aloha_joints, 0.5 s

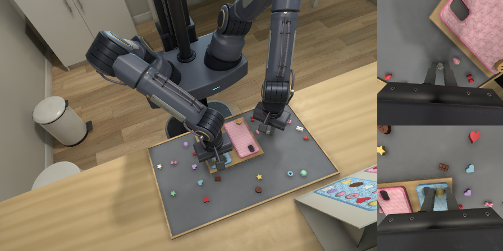R joints -7 49 15 88 -37 57 42, 508 -72 55, 0 0 -100, 0 -100 0, 24. L joints -9 40 -1 104 -29 42 -22, 458 154 24, 0 0 -100, -79 -61 0, 16. Torso joints 497. Base. Camera 880 -155 846, -57 5 -82, 31 94 -16
[-0.149, 0.707, -0.026, 1.820, -0.509, 0.731, -0.386, 0.14, -0.123, 0.850, 0.270, 1.541, -0.649, 0.996, 0.736, 0.22, 0.497, 0.000, 0.000, 0.000]

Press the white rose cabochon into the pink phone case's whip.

[-0.185, 0.637, -0.026, 1.806, -0.462, 0.814, -0.319, 0.12, -0.134, 0.796, 0.272, 1.544, -0.614, 1.040, 0.764, 0.22, 0.497, 0.000, 0.000, 0.000]
